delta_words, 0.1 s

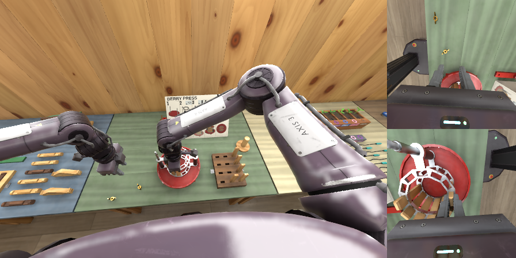R -81 619 247, 0 100 -1, 9 -1 -100, 9. L -314 555 215, 0 100 1, -7 -1 100, 34. Base. Camera 776, 0 79 62, 100 0 0

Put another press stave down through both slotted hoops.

R down 1 tipaway 0 open 12 L right 0 B500500500
